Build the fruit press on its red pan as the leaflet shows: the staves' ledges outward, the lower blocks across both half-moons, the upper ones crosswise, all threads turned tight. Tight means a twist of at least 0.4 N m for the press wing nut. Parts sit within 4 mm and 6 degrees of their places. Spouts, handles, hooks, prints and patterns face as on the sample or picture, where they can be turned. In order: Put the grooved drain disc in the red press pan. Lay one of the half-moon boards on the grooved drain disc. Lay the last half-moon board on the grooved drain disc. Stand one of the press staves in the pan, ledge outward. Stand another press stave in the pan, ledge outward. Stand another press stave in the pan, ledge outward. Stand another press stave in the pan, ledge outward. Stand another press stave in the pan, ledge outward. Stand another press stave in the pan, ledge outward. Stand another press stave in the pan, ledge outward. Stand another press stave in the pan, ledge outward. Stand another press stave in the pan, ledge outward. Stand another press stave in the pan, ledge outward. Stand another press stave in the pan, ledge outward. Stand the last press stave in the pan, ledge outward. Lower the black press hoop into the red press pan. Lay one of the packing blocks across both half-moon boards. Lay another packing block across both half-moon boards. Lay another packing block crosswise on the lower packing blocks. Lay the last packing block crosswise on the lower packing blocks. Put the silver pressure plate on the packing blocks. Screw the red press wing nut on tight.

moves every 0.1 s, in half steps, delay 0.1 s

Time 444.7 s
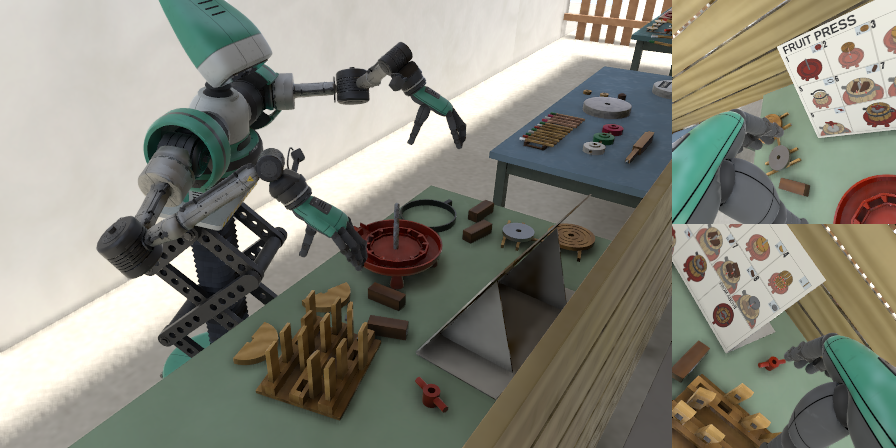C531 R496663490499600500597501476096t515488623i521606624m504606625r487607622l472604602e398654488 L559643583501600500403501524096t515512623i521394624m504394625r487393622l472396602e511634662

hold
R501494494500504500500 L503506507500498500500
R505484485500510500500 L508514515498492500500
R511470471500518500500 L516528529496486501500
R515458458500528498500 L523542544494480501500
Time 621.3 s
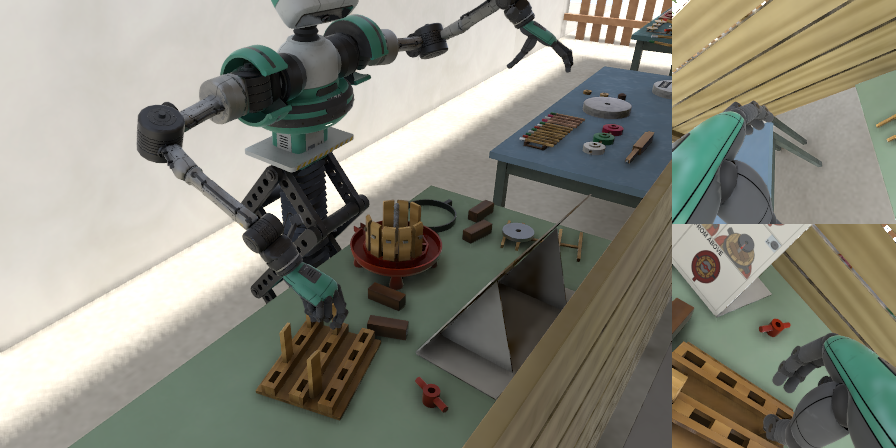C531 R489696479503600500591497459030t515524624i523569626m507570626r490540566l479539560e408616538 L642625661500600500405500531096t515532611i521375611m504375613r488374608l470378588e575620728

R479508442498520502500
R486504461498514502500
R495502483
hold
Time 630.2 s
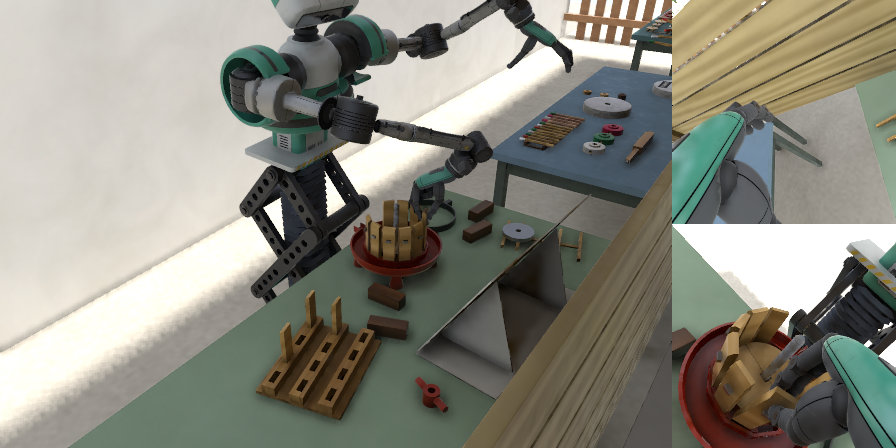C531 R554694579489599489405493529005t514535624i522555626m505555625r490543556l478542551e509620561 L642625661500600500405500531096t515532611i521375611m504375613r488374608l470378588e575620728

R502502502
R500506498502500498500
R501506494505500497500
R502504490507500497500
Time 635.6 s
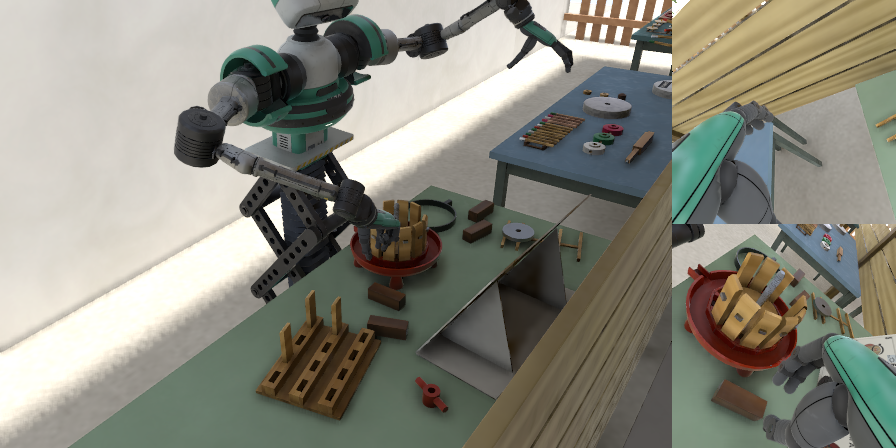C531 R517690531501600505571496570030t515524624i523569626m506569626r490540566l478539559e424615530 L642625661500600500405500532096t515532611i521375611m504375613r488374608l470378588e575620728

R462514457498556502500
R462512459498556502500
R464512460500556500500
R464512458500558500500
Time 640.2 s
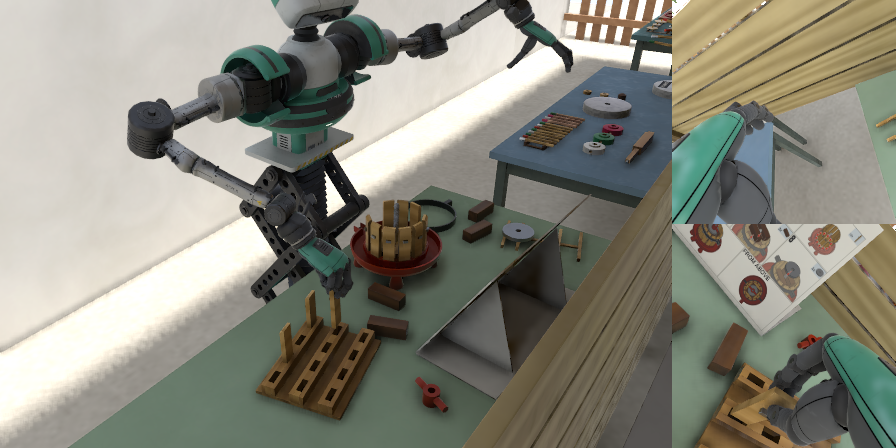C531 R496696507502600500592498460005t515535624i523555625m507555625r490540559l479540554e400615543 L642625661500600500405500531096t515532611i521375611m504375613r488374608l470378588e575620728

R532448517514536498500r500501498l500501499
R542450529519548497500
R547434536519552495500
R550422543519552493500r500501499l500501499
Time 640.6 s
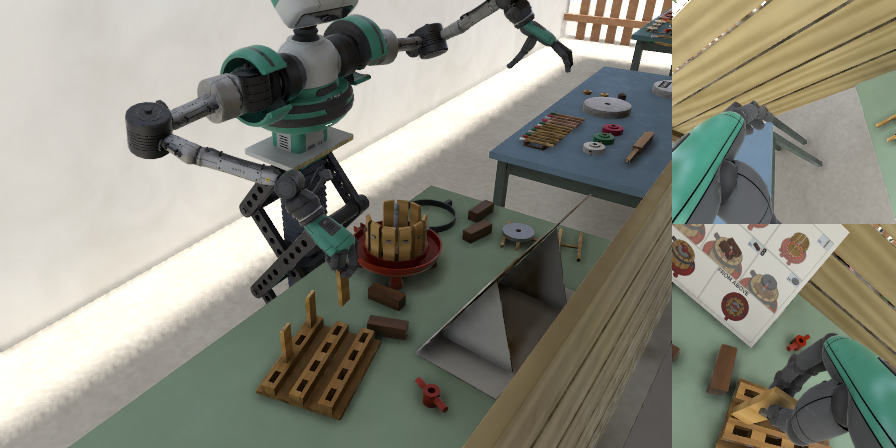C531 R503683512505599509578502437005t515535624i523555625m507555625r490542557l479541552e401615542 L642625661500600500405500531096t515532611i521375611m504375613r488374608l470378588e575620728

R552418551517552493500
R555422560515550492500
R556428568514548490500
R557438574511542492500
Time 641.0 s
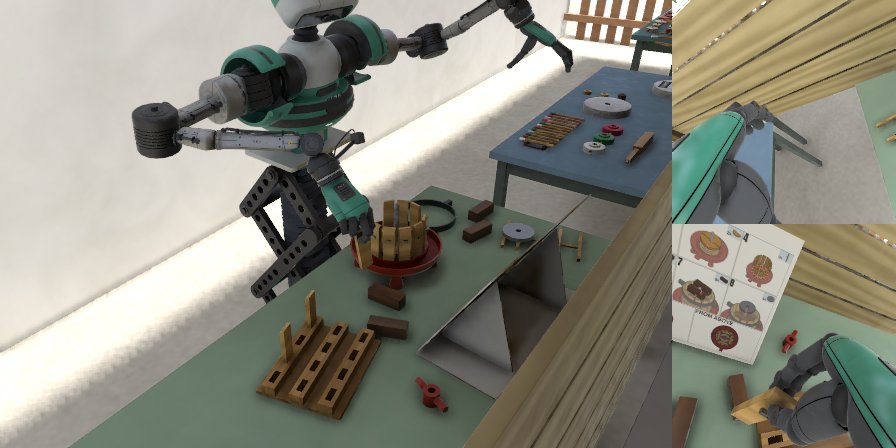C531 R512668521514598517554507416005t515535624i523555625m507555625r490542556l478542551e407614538 L642625661500600500405500531096t515532611i521375611m504375613r488374608l470378588e575620728

R558444580509536493500e579470460
R557452586505530495500e595462463 Le500500500
R558460591503526494500e605460466
R556472594502520498500e618464475
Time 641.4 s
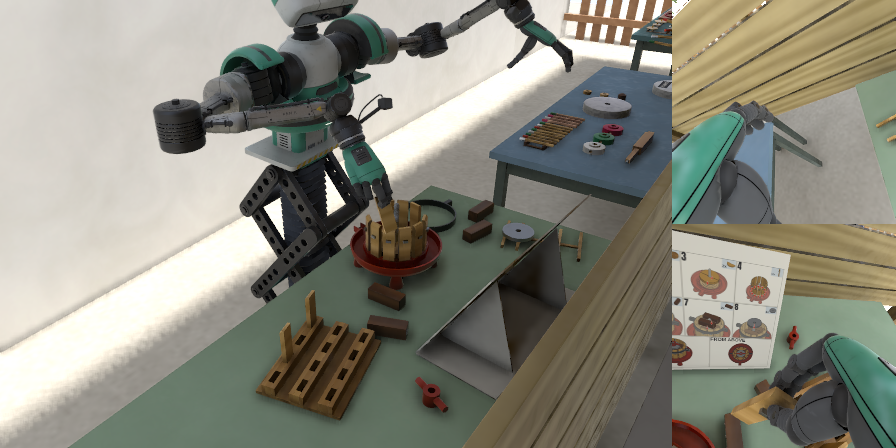C531 R526655540525596516528509404005t515535624i523555625m507555625r490542556l478542551e428606529 L642625661500600500405500531096t515532611i521375611m504375613r488374608l470378588e575620728

R557476598500514500500e630458487
R554486602498508502500
R552494604497504504500
R552498606497500506500
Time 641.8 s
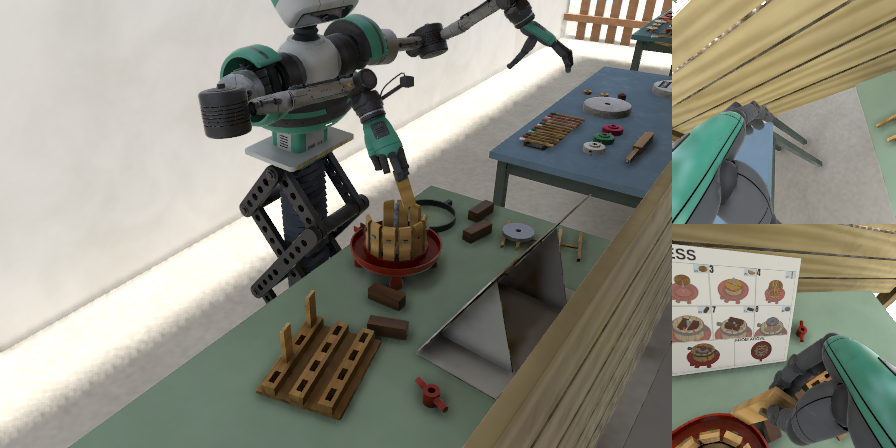C531 R537651560526596513519508402005t515535624i523555625m507555625r490542556l478542551e456599528 L642625661500600500405500531096t515532611i521375611m504375613r488374608l470378588e575620728

R550504605495496507500e634476538
R548508605493492507500e627478551
R545514607493490507500e620486560
R545518607492486509500e612494569
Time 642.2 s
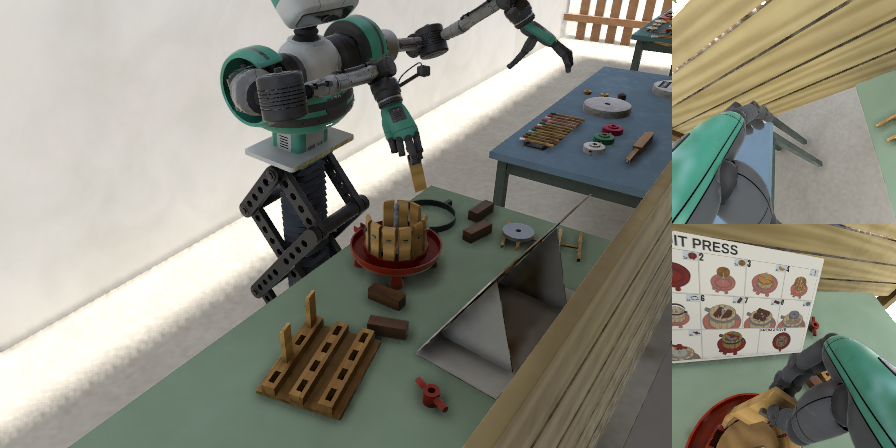C531 R548653581521597509522505402005t515535624i523555625m507555625r490542556l478542551e483595538 L642625661500600500405500532096t515532611i521375611m504375613r488374608l470378588e575620728

R542522606492484511500e605502578
R539524599490484511500e590502580
R534524589490484509500
R525526569493484507500
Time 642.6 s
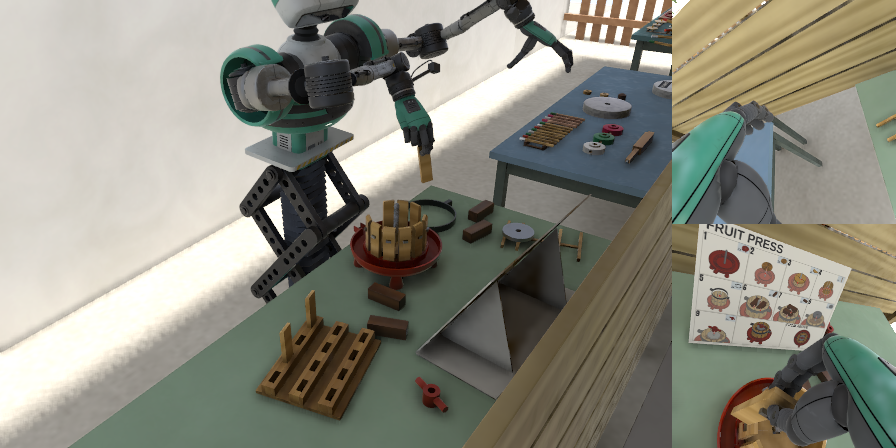C531 R556657602513599504531500405005t515535624i523555625m507555625r490542556l478542551e502595554 L642625661500600500405500531096t515532611i521375611m504375613r488374608l470378588e575620728

R517518547495488503500
R508510526498494502500
R502504511
hold
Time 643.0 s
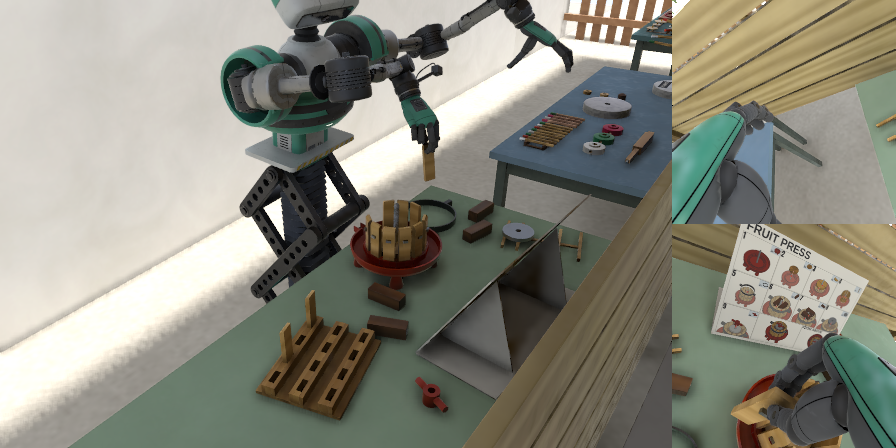C531 R559661611509600501538498407005t515535624i523555625m507555625r490542556l478542551e507596560 L642625661500600500405500532096t515532611i521375611m504375613r488374608l470378588e575620728

hold
hold
R500498500 B499498502
B497492507
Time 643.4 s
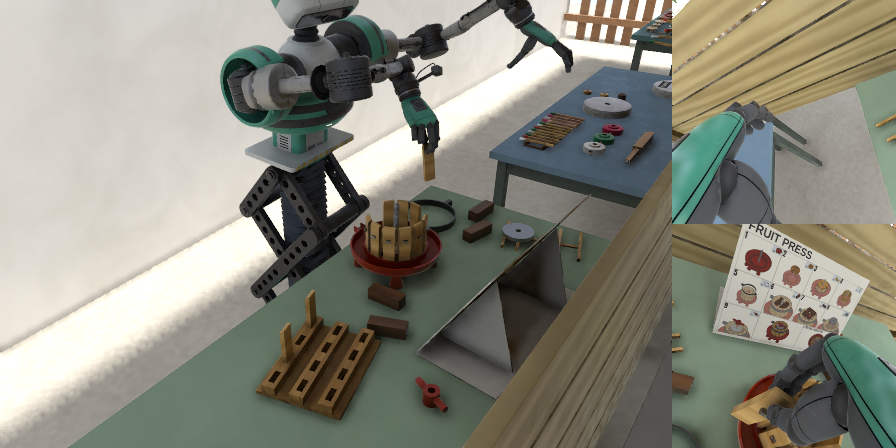C531 R559661611509600502538498408005t515535624i523555625m507555625r490542556l478542551e507596560 L642625662500600500405500531096t515532611i521375611m504375613r488374608l470378588e575620728

B494483514
B491473522
B488465529
B485458534
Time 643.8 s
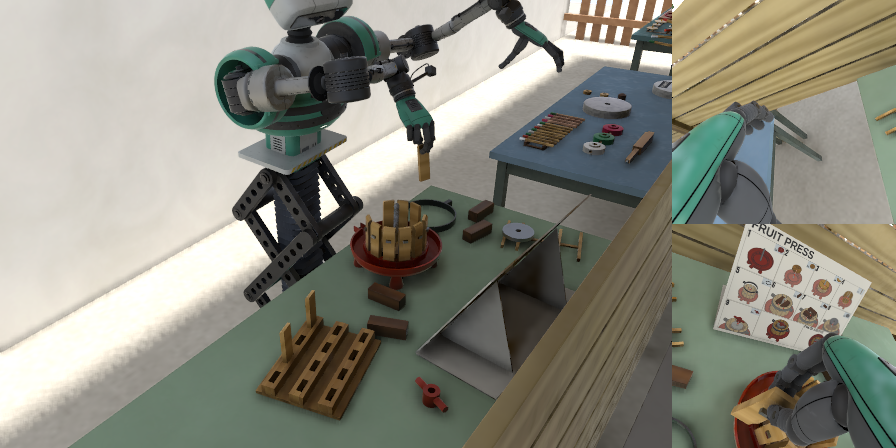C531 R554661611509600502542498409005t515535624i523555625m507555625r490542556l478542551e505596558 L635626665500600500404500527096t515532611i521375611m504375613r488374608l470378588e567620728

B483453538
B483449542
B483447544
B483447544
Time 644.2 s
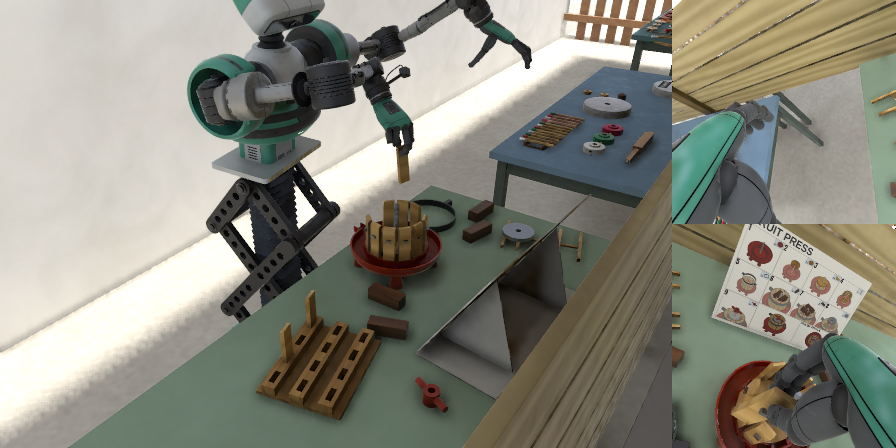C531 R540661608509600503552498415005t515535624i523555625m507555625r490542556l478542551e497596550 L614625671500600500401500516096t515532611i521375611m504375613r488374608l470378588e541620726

B483448542
B484452540
R502500500 B485457536
B487464530
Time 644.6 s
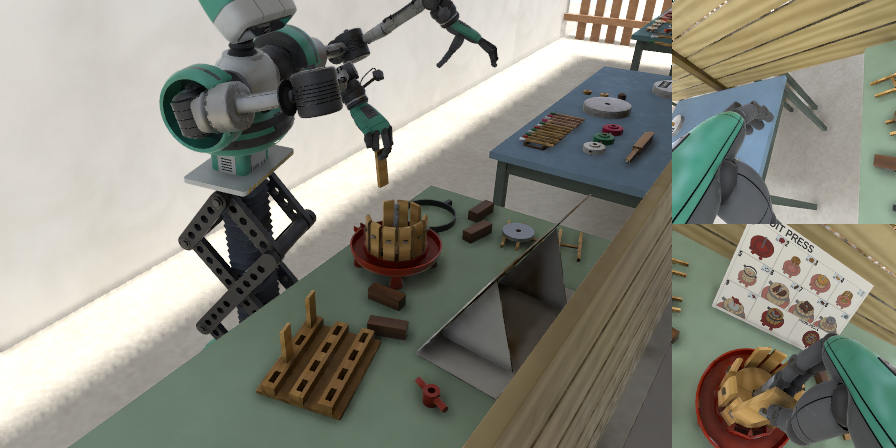C531 R525661603509600504562498422005t515535624i523555625m507555625r490542556l478542551e490596541 L591625674500600500400500504096t515532611i521375611m504375613r488374608l470378588e512620721

B490471523
B493480516
Rt504525490i498489495m498487493r499501499 B496490509
hold
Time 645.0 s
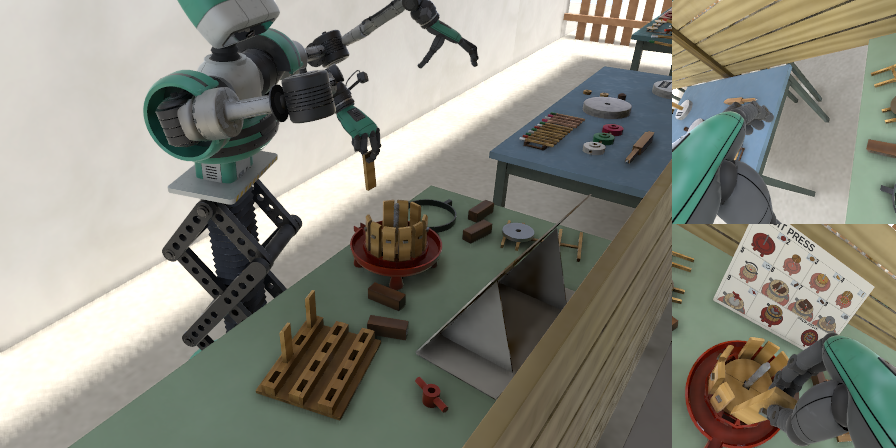C531 R518661599509600505567498426005t516535624i523555625m507555625r490543556l478542551e487596534 L579625674500600500400500498096t515532611i521375611m504375613r488374608l470378588e494620715

hold
hold
hold
hold
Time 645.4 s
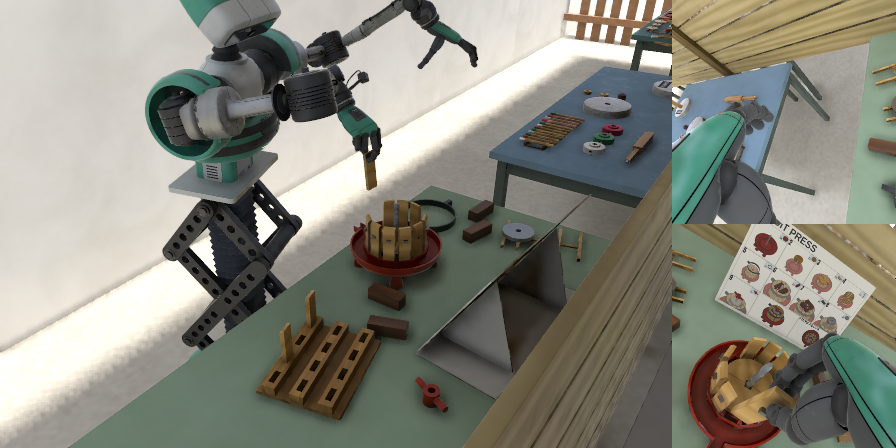C531 R519661601508600505567498426005t516535624i524556625m507555625r490543556l478542551e487596534 L581626676500600500400500498096t515532611i521375611m504375613r488374608l470378588e494620716

hold
hold
hold
R502502502
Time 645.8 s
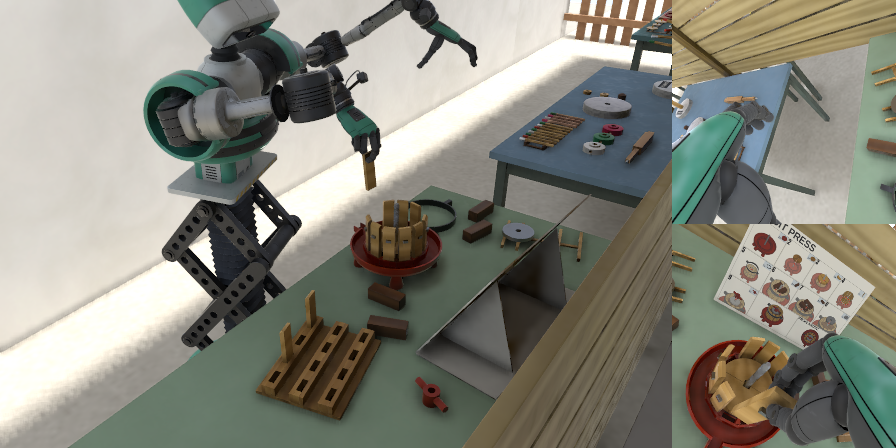C531 R519661600508600505567498426005t516535624i524556625m507555625r490543556l478542551e487596534 L580625675500600500400500498096t515532611i521375611m504375613r488374608l470378588e494620715

R500510500
R498524498
R498542498
R500558498t502524490m498488494
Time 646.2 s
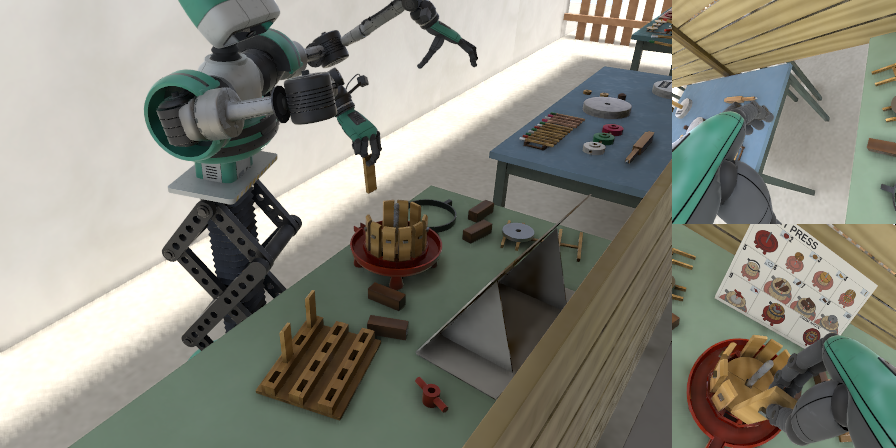C531 R519666600508600505567498426005t516535624i524556625m507555625r490543556l478542551e487599535 L580625675500600500400500498096t515532611i521375611m504375613r488374608l470378588e494620715

R502572500
R500582500
R500578498m501489495e507554507
R500564498e504554501
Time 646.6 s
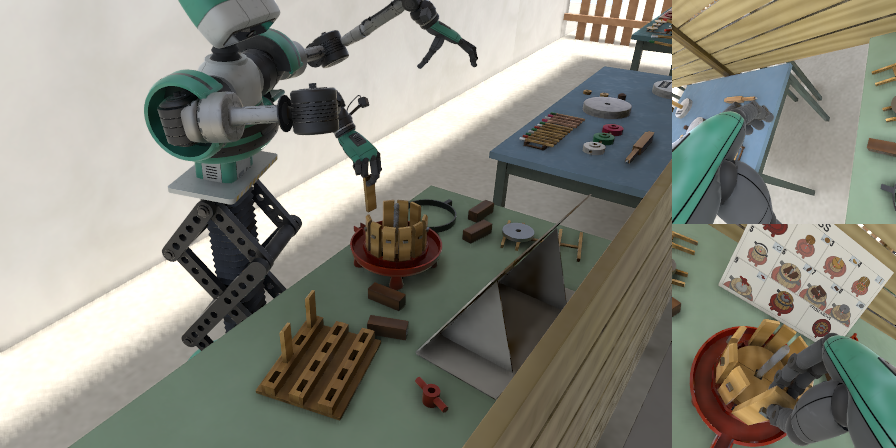C531 R519682600508600505567498426005t516535624i523556625m504555625r490543556l478542551e489608536 L580625675500600500400500498096t515532611i521375611m504375613r488374608l470378588e495620715

R500546498e502546502
R498530498e500532502
R498516500t501524490m499487493e499520496
Re500508500
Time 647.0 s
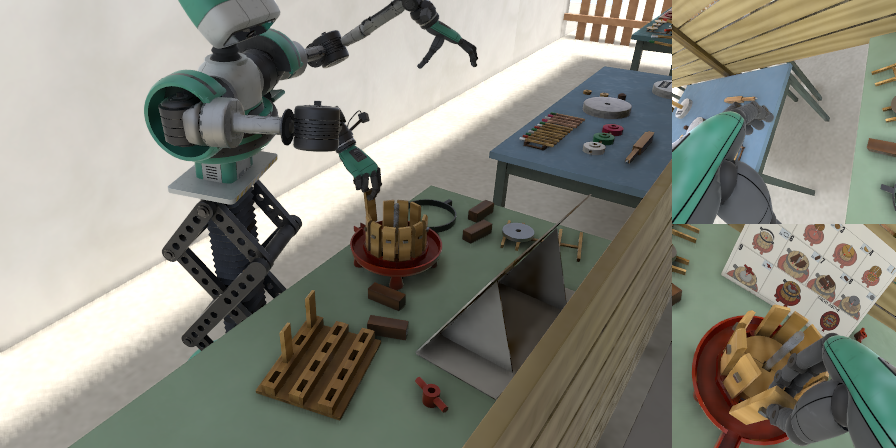C531 R519689600508600505567498426005t516535624i524556625m506555626r490543556l478542551e489614536 L580625675500600500400500498096t515532611i521375611m504375613r488374608l470378588e495620715

hold
R500498498500502500500
hold
R500500498500500500500
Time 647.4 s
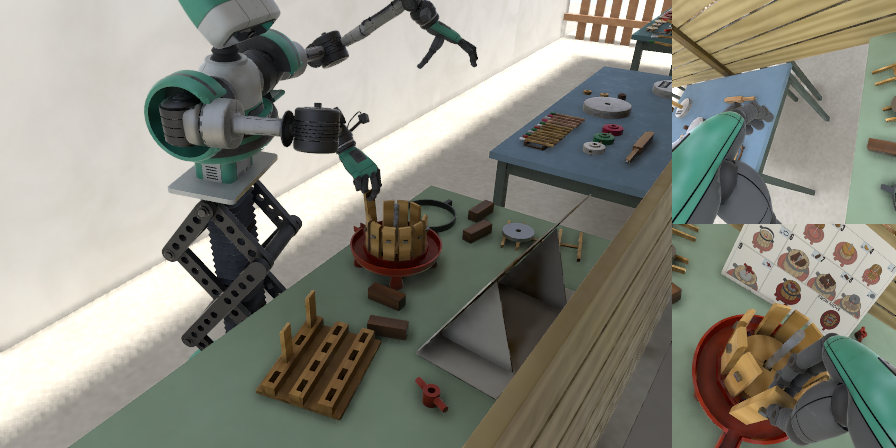C531 R519689600508600505566498425005t516535624i524556625m507555626r490543556l478542551e489615536 L580625675500600500400500498096t515532611i521375611m504375613r488374608l470378588e495621715

R503502494500498500500
R508504487498496500500
R511508482498496500500
R511510480498494502500
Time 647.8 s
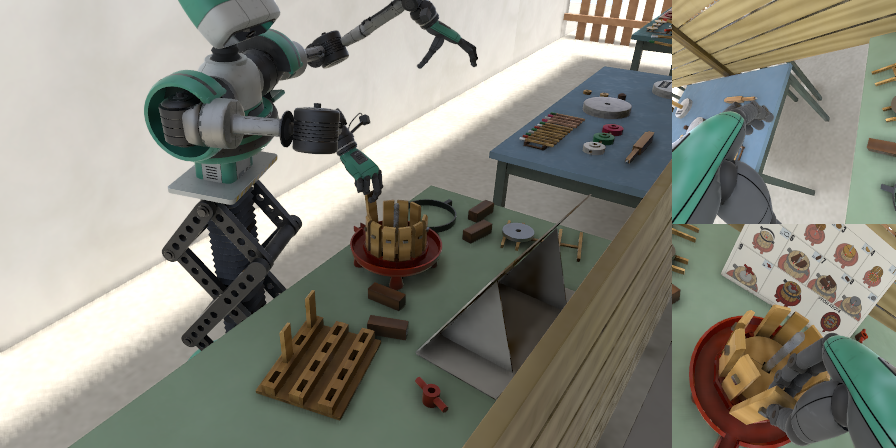C531 R520690597508600504568497427005t516535624i524556625m507555626r490543556l478542551e489615534 L580625675500600500400500498096t515532611i521375611m504375613r488374608l470378588e495620715

R511508480498494502500
R511506484
R506508489498498500500
R501510496
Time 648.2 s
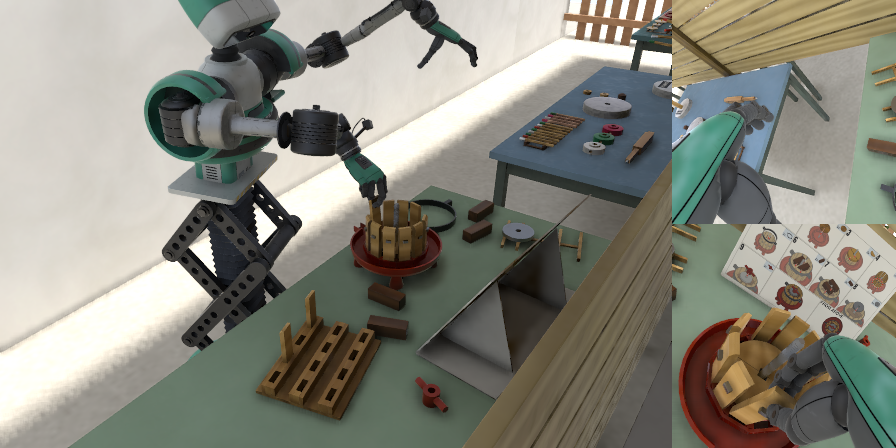C531 R522692594507600503570497429005t516535624i524556625m507555626r490543556l478542551e488615532 L580625675500600500400500498096t515532611i521375611m504375613r488374608l470378588e495620715

R498508498
R496502497
R494500497
R494500497
